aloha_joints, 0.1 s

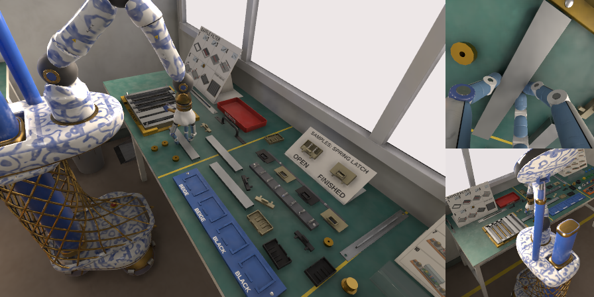R joints 27 39 1 118 -2 24 -24, 418 -180 12, -1 0 -100, 100 -1 -1, 26, tips 0 -38 151, 10 7 149, -10 7 148. Torso joints 592. Base. Camera 80 -937 677, 44 62 -66, 84 -53 6
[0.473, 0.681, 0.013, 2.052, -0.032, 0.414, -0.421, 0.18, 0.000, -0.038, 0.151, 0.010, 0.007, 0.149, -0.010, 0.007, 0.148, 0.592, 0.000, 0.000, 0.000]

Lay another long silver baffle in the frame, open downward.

[0.483, 0.672, 0.021, 2.063, -0.029, 0.398, -0.428, 0.08, 0.000, -0.027, 0.149, 0.010, -0.004, 0.145, -0.008, -0.005, 0.144, 0.592, 0.000, 0.000, 0.000]
